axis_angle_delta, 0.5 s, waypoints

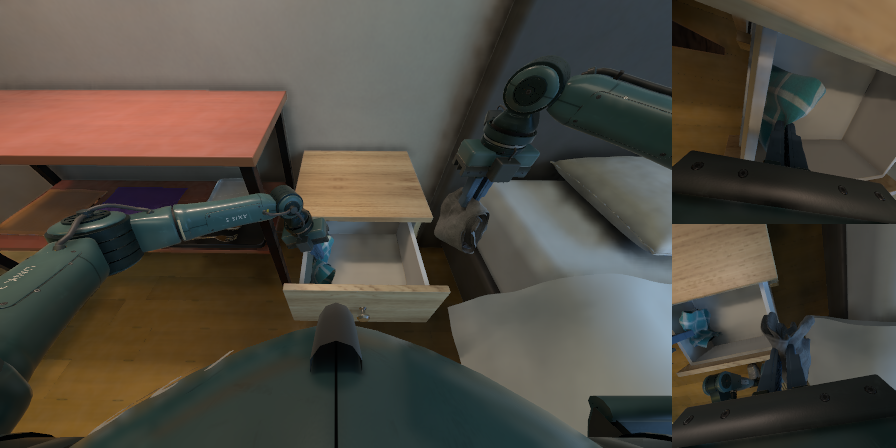R 459 -273 720, 0 0 -100, -1 -100 0, 8. L 482 49 495, 0 -30 -95, -1 -95 30, 3. Base. Head 0 47. Camera 109 0 1024, 68 0 -73, 0 -100 0

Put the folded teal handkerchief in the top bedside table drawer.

right position: 0.0 0.0 0.0; rotation: 0.92 0.11 -0.38 0.1; gripper: 0.7
left position: -0.1 -5.5 -6.6; rotation: 1.00 -0.03 -0.01 7.2; gripper: 0.4
base: 0.0 0.0 0.0
